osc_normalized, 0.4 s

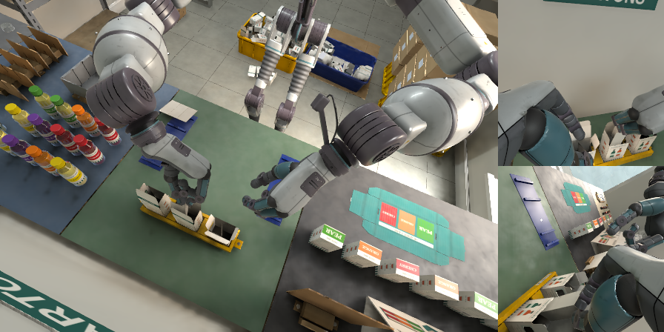R 937 8 174, 49 12 -86, -26 97 -1, 0, tips 22 49 152, 25 67 153, 9 54 89. L 872 145 236, 0 -57 -82, -100 -1 0, 9, tips 21 -37 153, 23 -80 155, 9 -54 93. Base. Camera 1068 157 711, -46 -9 -88, -41 91 12

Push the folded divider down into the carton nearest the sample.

[0.014, 0.007, -0.057, -0.004, 0.031, 0.000, 1.00, 0.010, 0.105, -0.033, 0.016, -0.103, -0.032, 0.000, -0.002, -0.037, 0.000, 0.000, 0.000, 0.000, 0.000, 0.000, 0.84, 0.000, 0.000, 0.000, 0.000, 0.000, 0.000, 0.000, 0.000, 0.000, 0.000, 0.000, 0.000]
